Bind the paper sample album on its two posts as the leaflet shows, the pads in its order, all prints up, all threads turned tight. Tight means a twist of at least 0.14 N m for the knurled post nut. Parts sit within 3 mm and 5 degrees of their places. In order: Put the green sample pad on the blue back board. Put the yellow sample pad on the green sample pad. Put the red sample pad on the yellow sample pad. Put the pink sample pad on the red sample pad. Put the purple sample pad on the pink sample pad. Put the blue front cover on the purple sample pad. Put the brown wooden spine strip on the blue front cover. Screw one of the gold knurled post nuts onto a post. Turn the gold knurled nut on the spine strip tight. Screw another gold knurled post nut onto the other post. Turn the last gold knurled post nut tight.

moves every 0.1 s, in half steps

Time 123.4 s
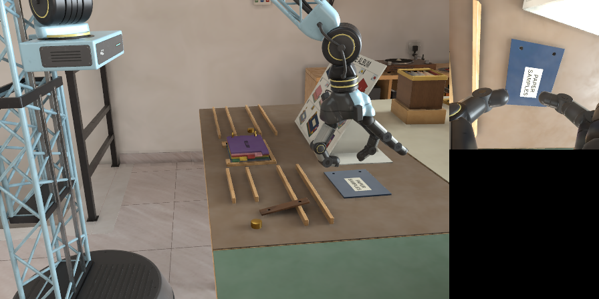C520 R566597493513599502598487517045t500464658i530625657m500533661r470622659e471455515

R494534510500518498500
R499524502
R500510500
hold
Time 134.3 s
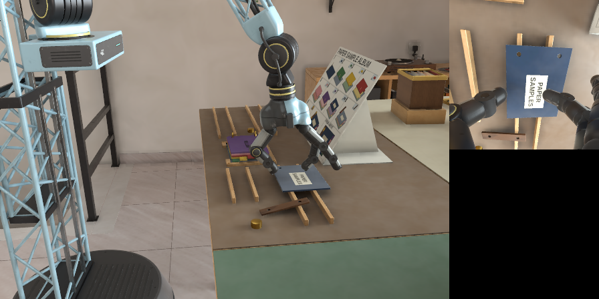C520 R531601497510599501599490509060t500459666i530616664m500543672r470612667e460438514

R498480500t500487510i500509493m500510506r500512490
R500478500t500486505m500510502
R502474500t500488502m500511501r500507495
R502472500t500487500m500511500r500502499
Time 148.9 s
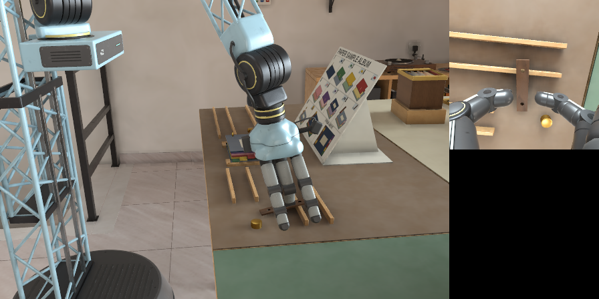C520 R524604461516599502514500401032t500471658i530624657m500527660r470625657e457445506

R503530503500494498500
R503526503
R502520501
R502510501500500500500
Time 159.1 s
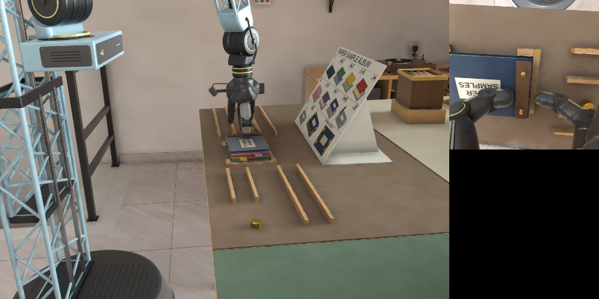C520 R507602572502600497491503600032t500471658i530624657m500526660r470618663e471425553

hold
Rr500505496
R500498500t500499500m500501500r500503497
R500482500
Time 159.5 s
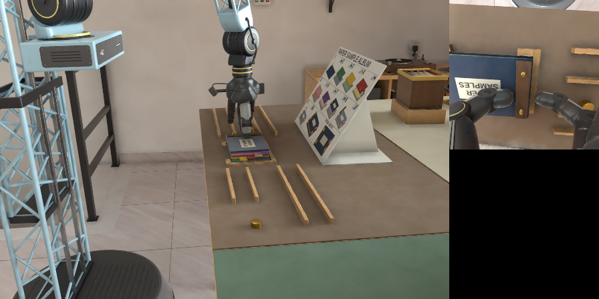C520 R507602572502600497491503600032t500471658i530625657m500526660r470623658e471425553

R499466506
R504462526500502500500
R511472547502506501500
R515484562502508501500
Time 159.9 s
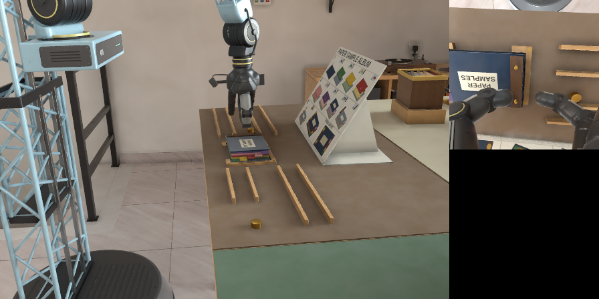C520 R508596577501600497493503600033t500471658i530625657m500527660r470624657e468421553

R513492565502508501500
R512496567502506501500
R512500567502506501500
R516504566502506500500
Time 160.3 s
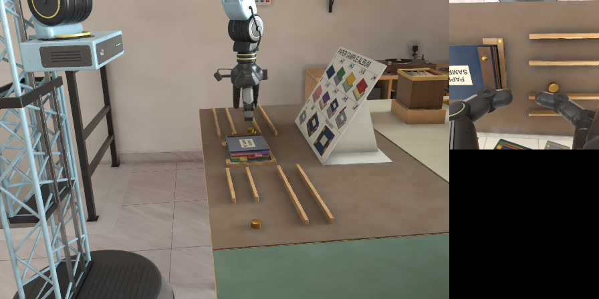C520 R511595590500600499498501600034t500471658i530625657m500527660r470625657e470422560

R514506567502508500500
R511512565502508500500e520518534
R512518559502506501500e524524531
R509526537e523526527
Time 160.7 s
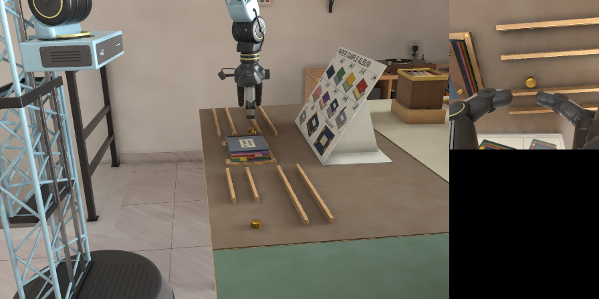C520 R514597604500600500504500600034t500471658i530625657m500527660r470625657e475425568

R504530518500502500500e521524520
R501522504e513516509
Re505506503
hold
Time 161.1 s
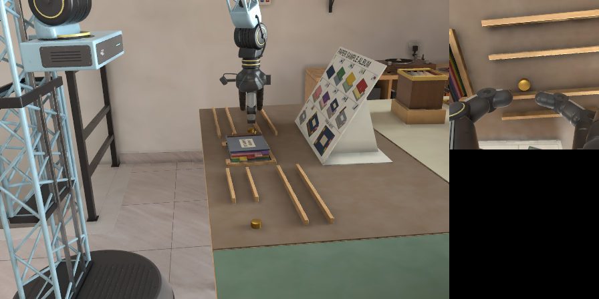C520 R514602606500600500505500600034t500471658i530625657m500527660r470625657e478429570

hold
hold
R500516500
R499532502
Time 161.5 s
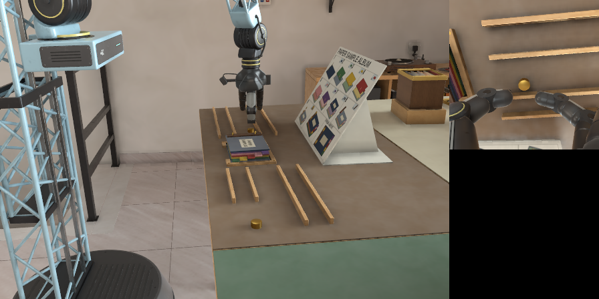C520 R514602606500600500504500600034t500471658i530625657m500527660r470625657e478429571

R499538502
R498534500
R498528499
R500522500
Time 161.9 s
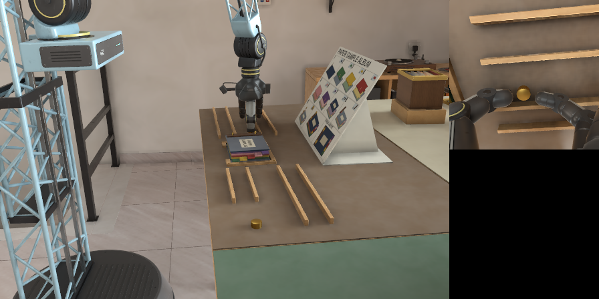C520 R514610606500600500505500600034t500471658i530625657m500527660r470625657e482434574

R500514500
hold
R500500500
hold
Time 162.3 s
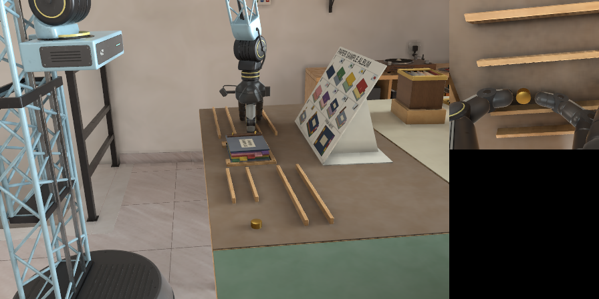C520 R514611606500600500504500600033t500471658i530625657m500527660r470625657e483435575

Rt500502500m500499500
Rt500505500m500495500
Rt500505500
Rt500504500m500495500
Rt500503500m500495500
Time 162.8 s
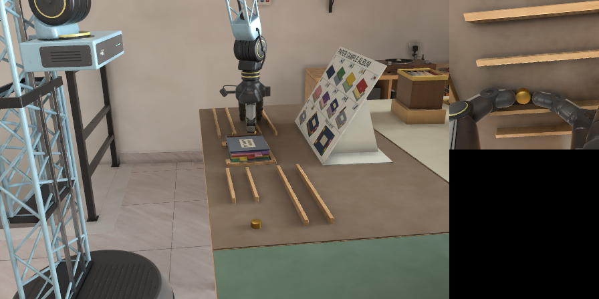C520 R514611606500600500504500600024t500475658i530625657m500522660r470625657e483435575

Rm500495500
Rt500503500m500495500
Rt500504500m500500501
Rt500505497i500497503m500491495r500497503
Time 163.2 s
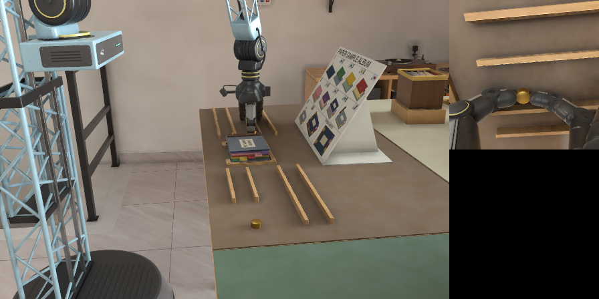C520 R514611606500600500504500600019t500477658i530625657m500519660r470625657e483435575

Rt500511494i500493506m500481489r500493506
Rt500515490i500493506m500473482r500493506
Ri500492506m500475484r500492506
Rt500516492i500492506m500474485r500492506
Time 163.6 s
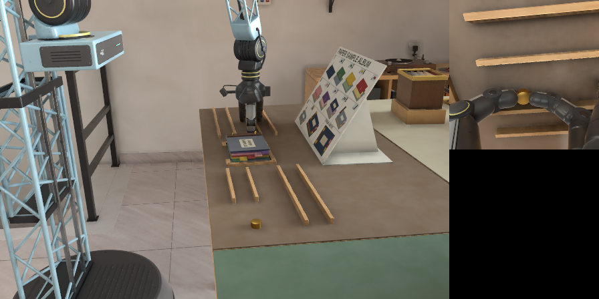C520 R514611606500600500504500600015t500479657i530619662m500517659r470619662e483435575

Ri500492506r500492506
Ri500492506m500474484r500492506
hold
R500500498i500492505r500492505
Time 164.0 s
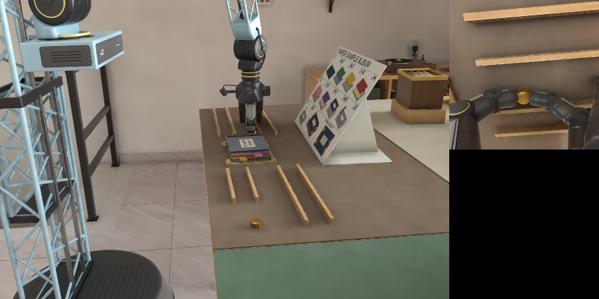C520 R514611607500600501504499600015t500479657i530615665m500517659r470615665e482435573

R499490496
R499478496i500492505r500492505
R500464498i500492505r500492505
R500452500498496500500i500492505r500492505
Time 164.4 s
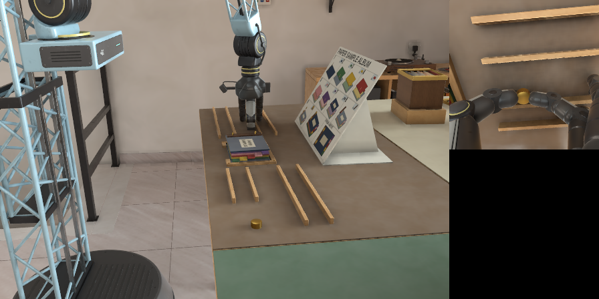C520 R514607606500600500505500600015t500479657i530607670m500517659r470607670e480432572

R502448489500478500500i500492505r500492505
R499452478500458500500i500493504r500493504
R501466469500442500500
R500482465500432500500
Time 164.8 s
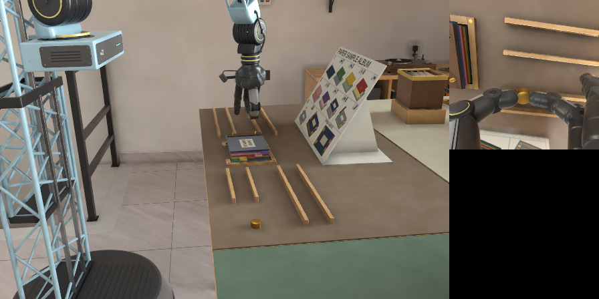C520 R514597602501600500479500598015t500479657i530598675m500517659r470598675e475426563

R501494463500426502500
R499496461500426502500
R499498461500426500500
R499498463500426500500
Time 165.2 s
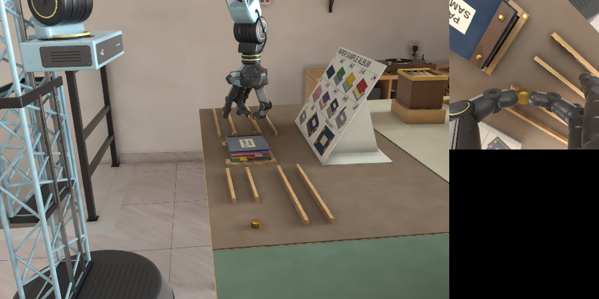C520 R514596594500600500432500573015t500479657i530598676m500517659r470598675e473429549

R499498463500426500500e488520431
R501500461500428500500
R499502461502428500500
R499504463500426500500
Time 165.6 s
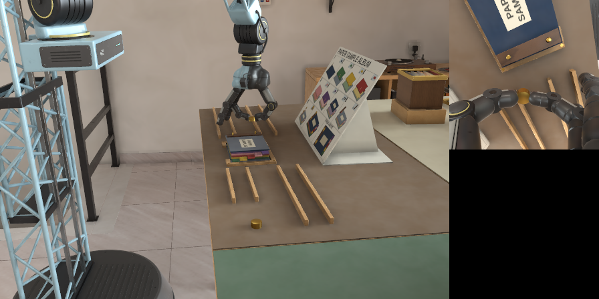C520 R514596587500600500404500529015t500479657i530598676m500517659r470598675e470433535

R500504465500428500500
R502504465500432500500
R502504473502446500500
R500504482500462500500
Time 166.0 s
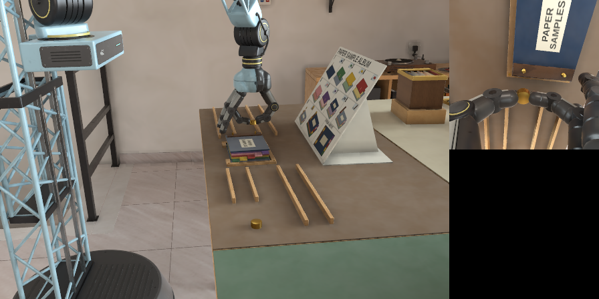C520 R514597580500600500402500482015t500479657i530598676m500517659r470598675e467437525

R498502492500482500500
R499500496500494500500
hold
hold
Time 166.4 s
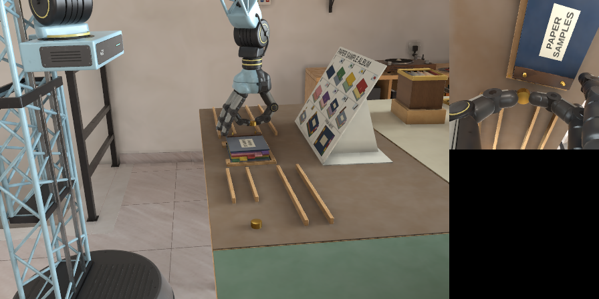C520 R514597578500600500404500473015t500479657i530598676m500517659r470598675e467438524

Ri500508495r500508495
Ri500516490r500516490
Ri500516490r500516490
Ri500515489r500515489
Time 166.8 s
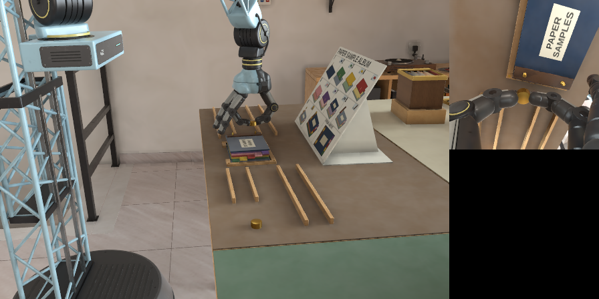C520 R514597578500600500404500474015t500479657i530611668m500517659r470611668e467438524

Ri500514489r500514489
Ri500511491r500511491
hold
Ri500504497r500504497
